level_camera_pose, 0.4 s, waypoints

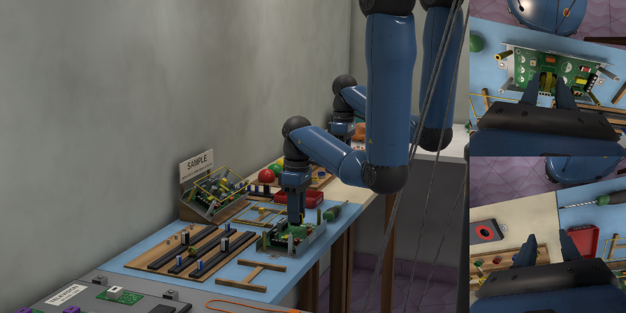R 323 531 2061, 0 100 0, -42 0 -91, 45. L 155 588 1718, 0 100 -1, -43 -1 -90, 33. Base. Camera 650, 0 24 97, 100 1 0
R581633765500600500458500409045 L539647680500600499457499410033 B500500500

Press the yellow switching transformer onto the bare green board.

L539650680500600500457500410000
